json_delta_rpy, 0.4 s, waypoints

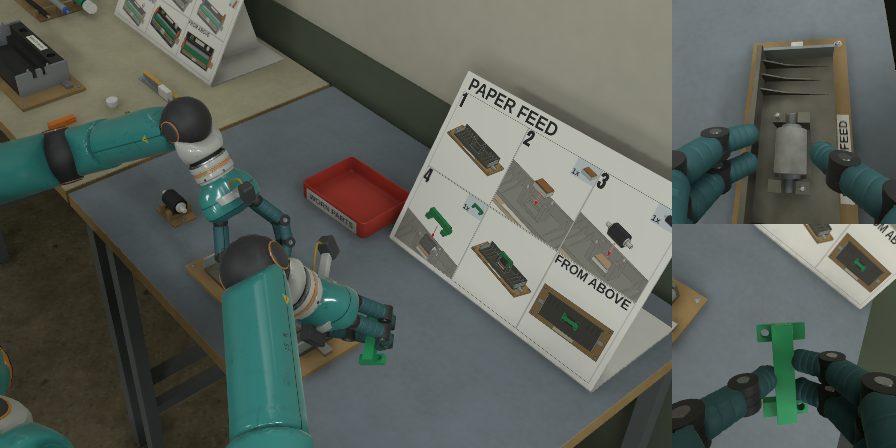R 559 -275 153, 64 -4 -77, 49 -75 45, 7, tips 0 -12 143, 12 12 145, -12 12 146. L 559 -17 82, 19 -55 -81, -98 -8 -17, 36, tips 0 27 145, 12 -26 146, -12 -26 146. Base. Camera 91 -880 957, 44 64 -63, 83 -56 1

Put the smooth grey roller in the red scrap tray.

{"right": {"position": {"x": 0.1, "y": 0.2, "z": 0.1}, "grip": 0.00, "thumb": {"thumb_x": 0.0, "thumb_y": 26.6, "thumb_z": -15.6}, "index": {"index_x": 0.0, "index_y": -22.1, "index_z": -11.1}, "middle": {"middle_x": 0.0, "middle_y": -23.9, "middle_z": -12.1}}, "left": {"position": {"x": -0.5, "y": -4.3, "z": -29.6}, "rotation": {"roll": -0.1, "pitch": -0.1, "yaw": -0.1}, "grip": 0.25, "thumb": {"thumb_x": 0.0, "thumb_y": -3.8, "thumb_z": 0.6}, "index": {"index_x": 0.0, "index_y": 4.7, "index_z": 0.6}, "middle": {"middle_x": 0.0, "middle_y": 4.7, "middle_z": 0.6}}}
